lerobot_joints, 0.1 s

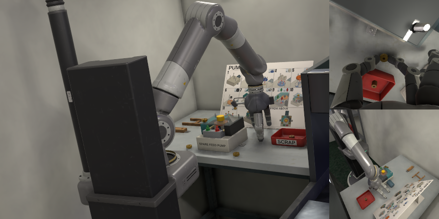R joints 34 36 22 97 -33 59 -33, 605 -168 31, -1 0 -100, 98 22 0, 19, tips 0 -23 175, 30 117 163, 0 19 177, -30 117 163. Torso joints 655. Camera -987 -661 597, 84 48 -24, 46 -87 -16
{"j1.pos": 34.1, "j2.pos": 36.2, "j3.pos": 22.5, "j4.pos": 97.1, "j5.pos": -32.7, "j6.pos": 58.9, "j7.pos": -32.9, "grip.pos": 13, "thumb_x.pos": 0.0, "thumb_y.pos": -23.4, "thumb_z.pos": 175.3, "index_x.pos": 30.3, "index_y.pos": 117.2, "index_z.pos": 162.8, "middle_x.pos": 0.0, "middle_y.pos": 19.2, "middle_z.pos": 177.2, "ring_x.pos": -30.3, "ring_y.pos": 116.8, "ring_z.pos": 163.4, "t1.pos": 654.9}

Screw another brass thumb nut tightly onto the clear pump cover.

{"j1.pos": 34.0, "j2.pos": 33.0, "j3.pos": 23.2, "j4.pos": 96.0, "j5.pos": -32.4, "j6.pos": 63.7, "j7.pos": -35.0, "grip.pos": 3, "thumb_x.pos": 0.0, "thumb_y.pos": -17.9, "thumb_z.pos": 173.8, "index_x.pos": 30.3, "index_y.pos": 109.2, "index_z.pos": 168.3, "middle_x.pos": 0.0, "middle_y.pos": 13.2, "middle_z.pos": 175.2, "ring_x.pos": -30.3, "ring_y.pos": 109.0, "ring_z.pos": 168.8, "t1.pos": 655.1}
